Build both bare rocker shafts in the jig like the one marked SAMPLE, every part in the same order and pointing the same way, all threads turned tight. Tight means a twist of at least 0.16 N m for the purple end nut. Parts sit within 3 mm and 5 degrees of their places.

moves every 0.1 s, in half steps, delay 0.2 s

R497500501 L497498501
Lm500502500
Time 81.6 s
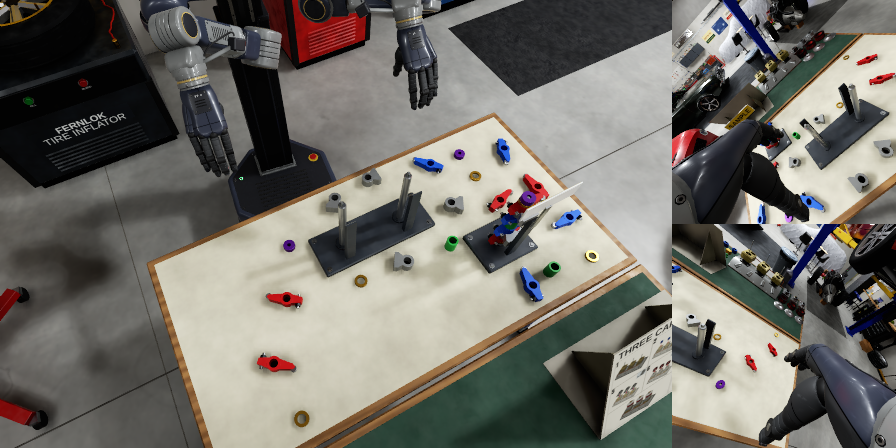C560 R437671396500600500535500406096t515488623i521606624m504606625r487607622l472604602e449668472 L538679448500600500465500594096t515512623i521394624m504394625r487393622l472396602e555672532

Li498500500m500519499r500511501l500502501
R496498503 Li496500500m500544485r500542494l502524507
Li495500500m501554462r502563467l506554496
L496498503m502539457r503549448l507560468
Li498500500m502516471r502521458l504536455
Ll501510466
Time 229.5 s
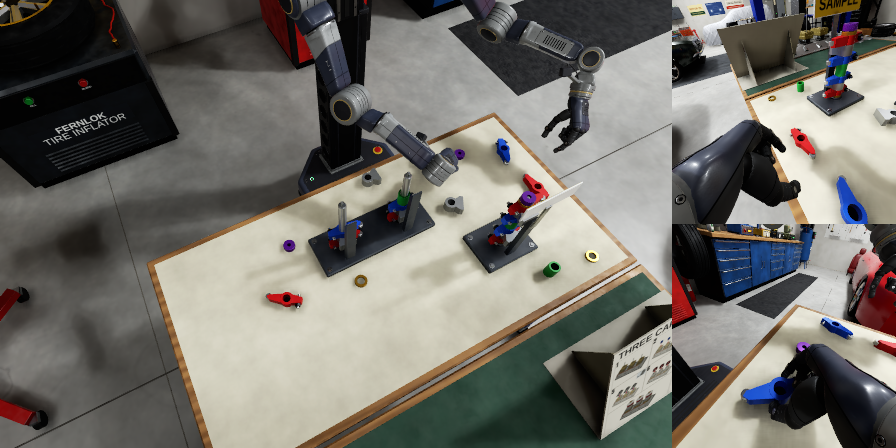C560 R570768460473588538581500559022t515521624i515572625m506544574r490540566l479539559e504709467 L657746464455588485468500595030t515484625i515422626m506456574r490460566l478461560e618707551

Ri500495500
Rt500505499i501494499m500500499
Rt501514498i502489497m500500497r500500497l500500498
Rt501519496i502485495
R497496501m500500497r500500497l501500497
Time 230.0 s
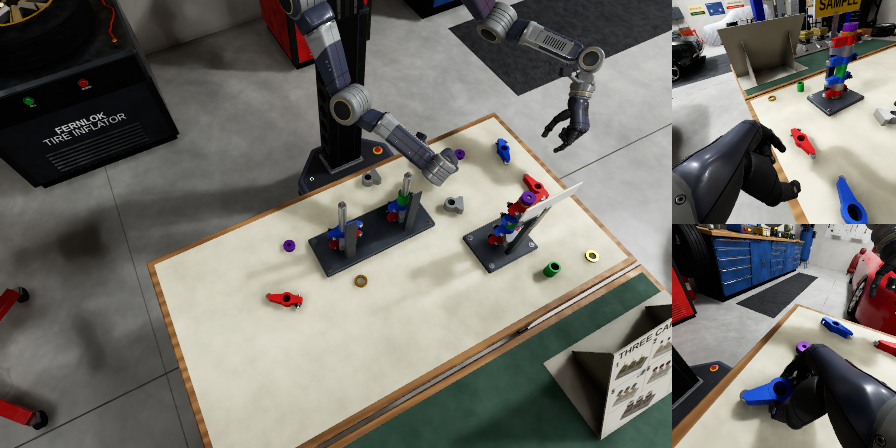C560 R570768460473589538581500559020t515521624i515568626m506544574r490540566l479539559e504709467 L657746464455588485468500595030t515484625i515422626m506456574r490460566l478461560e618707551

R497488501t501518496i502483495m500500497r500500497
R497478501m500500497r500500497l501500498
R497468501m500500497r500500497l500500498
R498458499500502500500
R500448491502510501500t503518496m500500497r500500497l500500498
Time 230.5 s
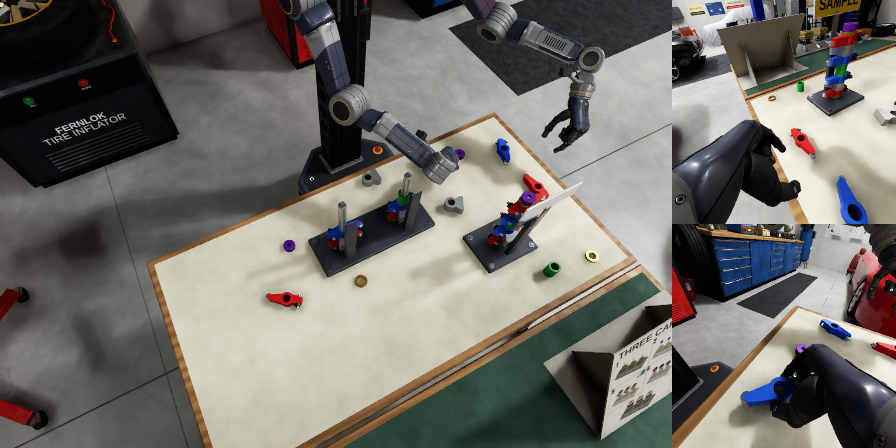C560 R570765460473589538581500559018t514523624i515568625m506544568r491540560l479539555e503710467 L657746464455588485468500595030t515484625i515422626m506456574r490460566l478461560e618707551

R500436482502518501500
R502418472502528501500m500500497r499501498l500501498
R504404464502536501500
R500398458504542502500
R495400455504548500500m500501499r500501499l500501499
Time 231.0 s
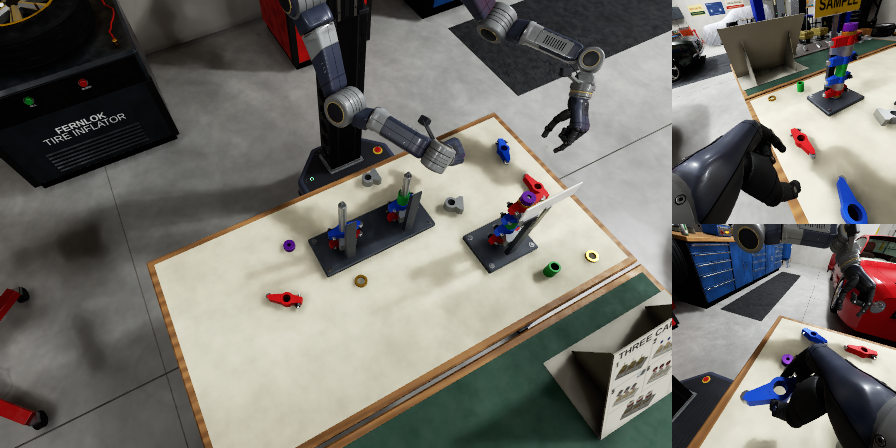C560 R571745454481588543591500541018t515523624i515568625m506544564r490540557l479540552e499711466 L657746464455588485468500595030t515484625i515422626m506456574r490460566l478461560e618707551

R487406452503554499500
R481414451502558501500
R471426453500560500500r500502499l500501499e471512502
R464436454500564500500
R460446454500566500500
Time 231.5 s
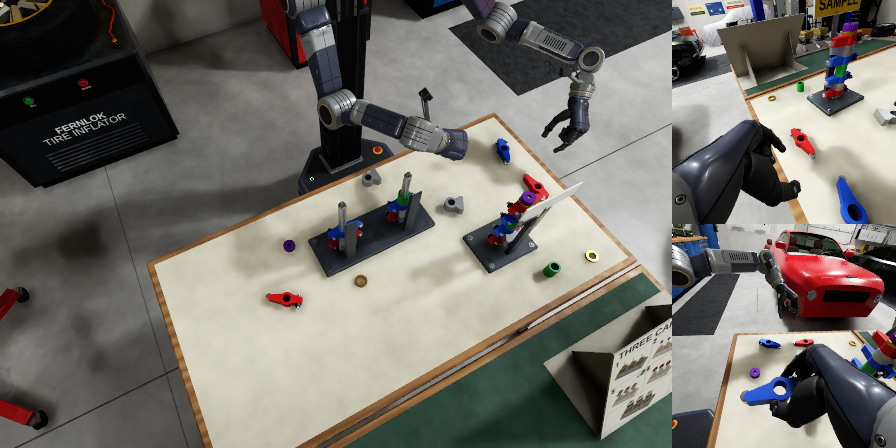C560 R569721441505587548600499490018t515523624i515568625m506545563r490542556l478541551e493713465 L657746464455588485468500595030t515484625i515422626m506456574r490460566l478461560e618707551

R457452455500566500500
R455460459499566502500
R454464461499566502500
R454470463499566502500
R452476466499566502500
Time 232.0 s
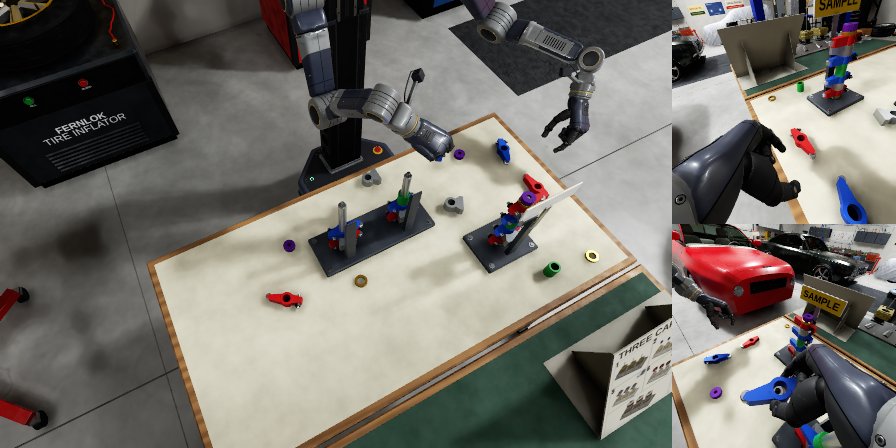C560 R560710429530588537578500438018t515523624i515568625m506545563r490543556l478542551e488717469 L657746464455588485468500595030t515484625i515422626m506456574r490460566l478461560e618707551

R450480465500568500500
R452484466500568500500
R454492467501564498500
R457496469501560498500
R462504473501550498500
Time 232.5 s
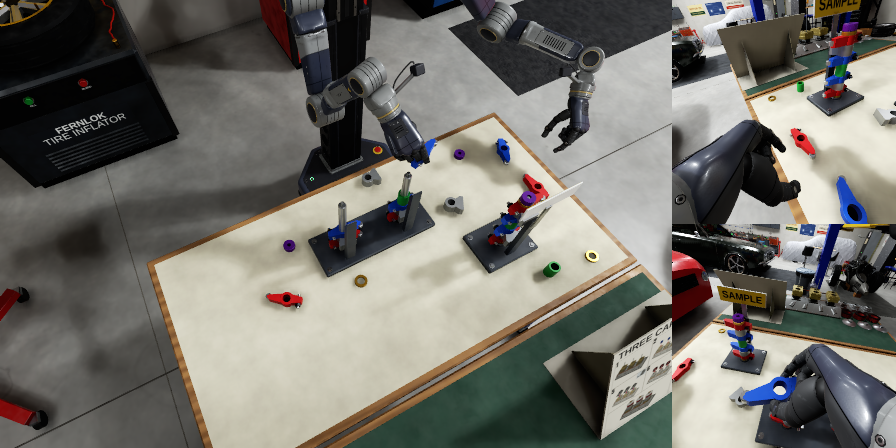C560 R547704417547588509520500402018t515523624i515568625m506545563r490543556l478542551e486721476 L657746464455588485468500595030t515484625i515422626m506456574r490460566l478461560e618707551

R472508480499538497500
R481514489499524497500
R489516495500512500500
R494510499500506500500
R497502501t504518496i502484496
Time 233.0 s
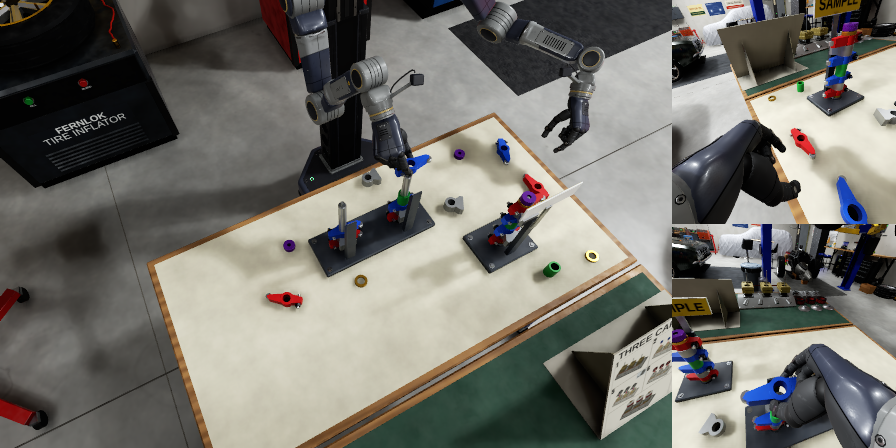C560 R540707411549587494489500401018t515523624i515568625m506545563r490543556l478542551e485723480 L657746464455588485468500595030t515484625i515422626m506456574r490460566l478461560e618707551

hold
hold
R499512502501502498500
R499524502500504496500t501516496i502482495
R497530501
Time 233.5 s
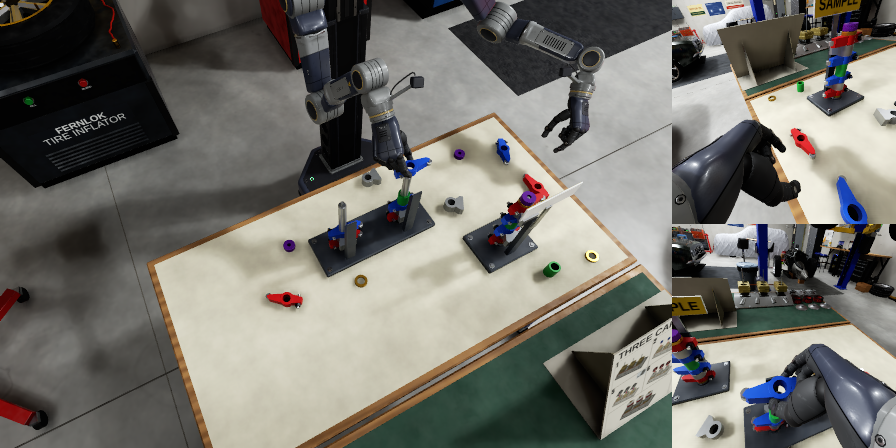C560 R540709411550586493487500401018t517524624i515569626m506545563r490543556l478542551e485724481 L657746464455588485468500595030t515484625i515422626m506456574r490460566l478461560e618707551

R497534501
R497542501
R497550501
R497560501500502500500
R497566501
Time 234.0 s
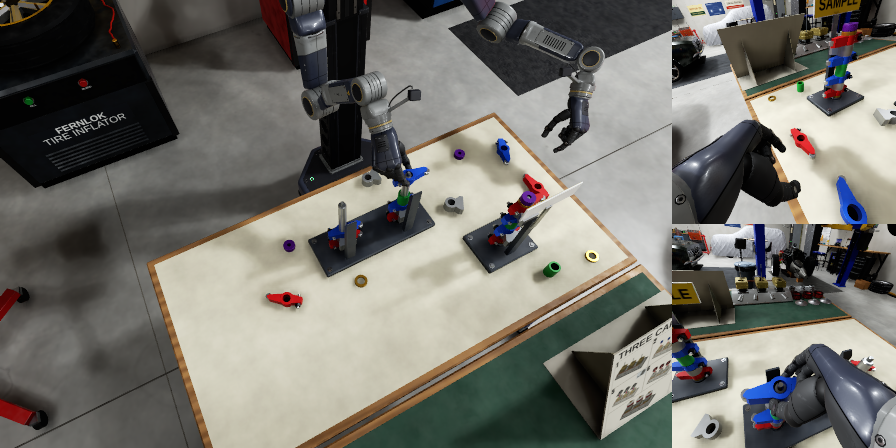C560 R540720411551586493486500401018t516524624i514568625m506545563r490543556l478542551e481727489 L657746464455588485468500595030t515484625i515422626m506456574r490460566l478461560e618707551

R499554502498504499500
R499536502
R498518504500502500500t500517495i503483495
hold
R497498501
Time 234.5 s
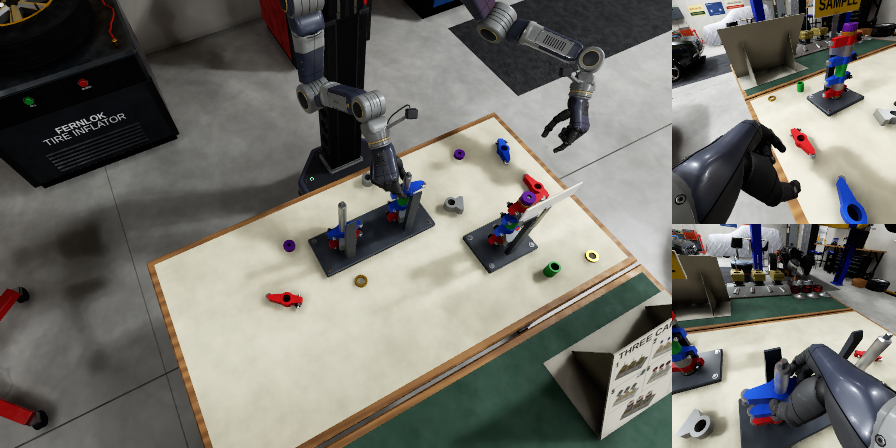C560 R540732411551586491483500401018t516524624i515568625m506545563r490543556l478542551e477728496 L657746464455588485468500595030t515484625i515422626m506456574r490460566l478461560e618707551

hold
hold
hold
hold
R496496500
